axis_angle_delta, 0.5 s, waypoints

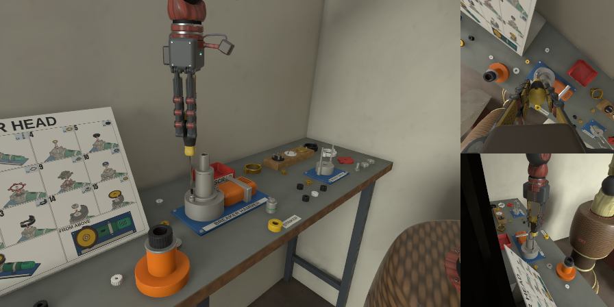R 610 -70 239, 0 1 -100, 42 -91 0, 31. Camera 212 401 411, 49 -80 -36, -85 -53 3

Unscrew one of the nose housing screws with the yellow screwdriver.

position: 0.1 -0.6 0.0; rotation: 0.00 0.00 -1.00 70.1; gripper: 2.2
